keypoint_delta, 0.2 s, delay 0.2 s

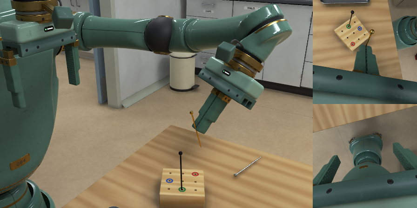R -192 221 559, 0 100 0, -55 0 -83, 110. L 79 307 576, -55 81 -21, -54 -15 83, 1. Camera 430, -1 41 91, 100 2 0

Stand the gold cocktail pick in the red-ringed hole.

R500500500 L512529508476460447472455455
